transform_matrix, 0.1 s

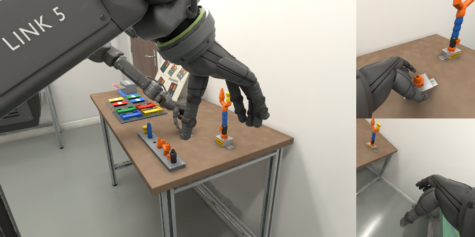R 360 -464 312, 0 0 -100, 100 0 0, 81, tips 13 -10 103, 18 89 104, 3 89 105, -11 90 102, -24 88 86. L 617 122 43, 1 -50 -86, -100 -2 0, 41, tips 13 -3 104, 12 -76 106, 6 -37 63, -8 -34 55, -18 -33 50. Base. Camera 184 -703 439, 41 84 -37, 89 -45 -4
right matrix: -0.001 1.000 -0.002 0.360 1.000 0.001 0.002 -0.464 0.002 -0.002 -1.000 0.312; gripper: 0.081; thumb: 0.013 -0.010 0.103; index: 0.018 0.089 0.104; middle: 0.003 0.089 0.105; ring: -0.011 0.090 0.102; little: -0.024 0.088 0.086
left matrix: 0.020 -1.000 0.013 0.617 -0.864 -0.024 -0.503 0.122 0.503 -0.001 -0.864 0.043; gripper: 0.041; thumb: 0.013 -0.003 0.104; index: 0.012 -0.076 0.106; middle: 0.006 -0.037 0.063; ring: -0.008 -0.034 0.055; little: -0.018 -0.033 0.050
base: 0.000 0.000 0.000

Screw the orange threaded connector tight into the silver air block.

right matrix: -0.001 1.000 -0.001 0.360 1.000 0.001 0.002 -0.464 0.002 -0.001 -1.000 0.312
left matrix: 0.063 -0.998 0.022 0.617 -0.954 -0.067 -0.293 0.120 0.294 -0.002 -0.956 0.044; index: 0.012 -0.075 0.106; little: -0.017 -0.033 0.050
